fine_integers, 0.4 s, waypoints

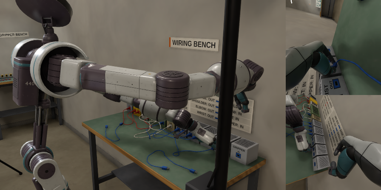R 762 -584 305, 15 -13 -98, 63 77 0, 14, tips 24 34 133, 26 83 136, 9 55 93. L 756 -430 49, 70 -2 -71, 0 100 -3, 2, tips 15 -41 153, 25 -71 155, 9 -56 79. Base. Camera -370 -1276 739, 58 77 -27, 80 -60 -2
76233,-58410,30458,9910,27812,-1012,1449,2390,3379,13334,2567,8278,13556,872,5458,9259,75606,-43024,4929,-113,23648,-328,218,1537,-4084,15314,2491,-7124,15452,891,-5560,7855,0,0,0

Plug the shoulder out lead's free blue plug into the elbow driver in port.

76229,-58415,30481,9910,27809,-1010,1406,2390,3305,13335,2498,8210,13548,873,5460,9269,75234,-43393,5105,-1142,23563,-761,55,1852,-5022,15108,2618,-6350,15223,888,-5562,7844,2,3,1
